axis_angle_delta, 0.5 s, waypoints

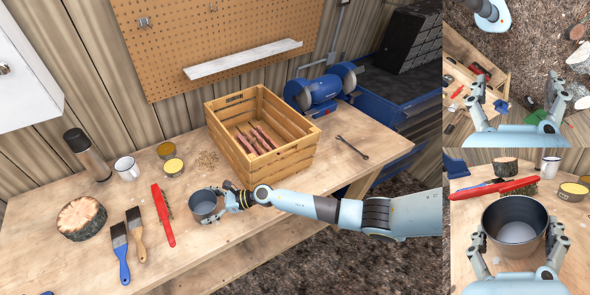R 622 -327 42, 91 24 -34, 26 -97 0, 104. L 267 331 498, 0 0 -100, 0 100 0, 104. Camera 360 35 771, 29 -64 -71, -94 -33 -9

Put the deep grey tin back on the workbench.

right position: -3.6 -0.9 3.3; rotation: -0.26 0.96 0.07 6.0; gripper: 10.3
left position: 0.0 0.0 0.0
